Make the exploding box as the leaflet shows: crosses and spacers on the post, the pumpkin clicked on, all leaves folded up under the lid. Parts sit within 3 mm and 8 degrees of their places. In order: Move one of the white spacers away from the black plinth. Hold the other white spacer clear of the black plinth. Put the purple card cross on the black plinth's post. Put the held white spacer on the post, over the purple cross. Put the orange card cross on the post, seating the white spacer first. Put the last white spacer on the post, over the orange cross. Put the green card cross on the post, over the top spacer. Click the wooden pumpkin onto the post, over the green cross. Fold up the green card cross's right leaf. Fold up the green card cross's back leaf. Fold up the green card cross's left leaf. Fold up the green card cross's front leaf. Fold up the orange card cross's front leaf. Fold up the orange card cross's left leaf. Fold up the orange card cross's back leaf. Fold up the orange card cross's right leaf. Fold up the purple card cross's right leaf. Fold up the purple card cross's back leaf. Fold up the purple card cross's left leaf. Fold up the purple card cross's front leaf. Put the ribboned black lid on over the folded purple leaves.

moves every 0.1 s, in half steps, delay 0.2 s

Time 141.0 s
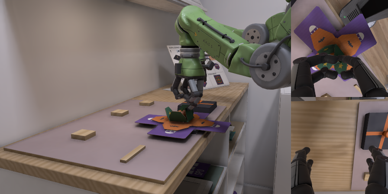C511 R557544559500600500456500410126t519418642i518581642m482581642r482419642e601496497 L532548455498600501542502409000t501501647i518489609m482489608r482511608e570514394

L568520464506500511500e531504424
L566532465504500509500t500499500
L554546472504500509500
L538552481506500508500
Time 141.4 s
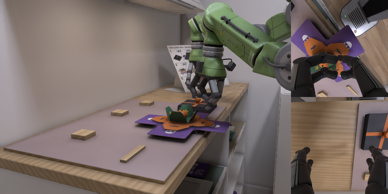C511 R557544559500600500456500410126t519418642i518581642m482581642r482419642e602497497 L544549449490599505542509410000t500501647i518489609m482489608r482511608e576513380

L520546490504500505500
L505532496
L497518500
L494508502
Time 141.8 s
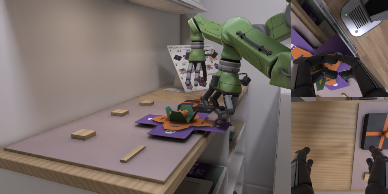C511 R557543559500600500456500410126t519418642i518581642m482581642r482419642e601497498 L551558445485599507541513410000t500500647i518489609m482489608r482511608e578516368

L492502503
L492498503
L494488502
L496476501
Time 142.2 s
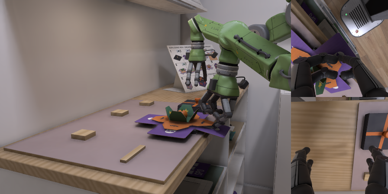C511 R557543559500600500456500410126t519418642i518581642m482581642r482419642e601497498 L550560446485599507541513410000t500501647i518489609m482489608r482511608e578517369

L496466501t500498499
L491460502
L483460508496500495500
L474462512493500488500
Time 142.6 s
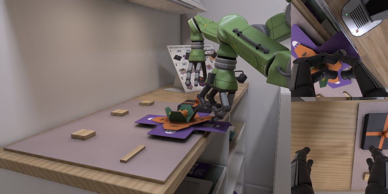C511 R557544559500600500456500410126t519418642i518581642m482581642r482419642e601497498 L548555447485599508541513410000t500500647i518489609m482489608r482511608e578516371

L463470518494500485500
L454480522492500486500
L451492525493500488500
L452502523494500489500
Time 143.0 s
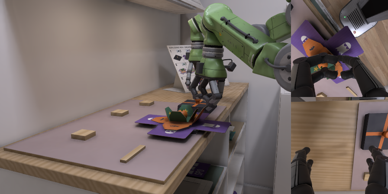C511 R557543559500600500456500410126t519418642i518581642m482581642r482419642e601497498 L542548450494600504542506409000t500500647i518489609m482489608r482511608e576513380

L459508519
L465508514499500498500
L480504507
hold
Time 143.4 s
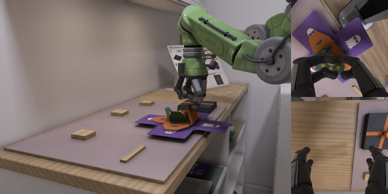C511 R557544559500600500456500410126t519418642i518581642m482581642r482419642e601497498 L533549455501600500542500409000t500500647i518489609m482489608r482511608e571511392

Le506482491
Le506482491
Lt499499500
L499498496501506502500
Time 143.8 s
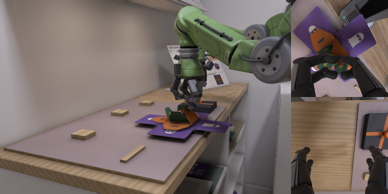C511 R557543559500600500456500410126t519418642i518581642m482581642r482419642e601497497 L531549455500600500542499409000t500500647i518489609m482489608r482511608e570511394

L494484489504532502500
L486470478506558505500
L474474462508572507500
L466486448506576505500t500500499
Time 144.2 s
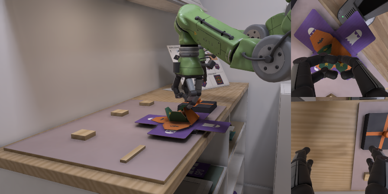C511 R557544559500600500456500410126t519418642i518581642m482581642r482419642e601497497 L530547454499600502527502404000t500499647i518489609m482489608r482511608e570510393

L459502439508576504500
L453516435510576503500t501501500
L456528438508576501500
L461538445508576501500
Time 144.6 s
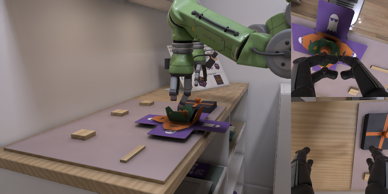C511 R557543559500600500456500410126t519418642i518581642m482581642r482419642e601497497 L522545443499600509473508404000t500499646i518489609m482489608r482511608e574507387

L470548457508576501500
L480554470507570500500
L491546484504544499500
L498532497501518502500
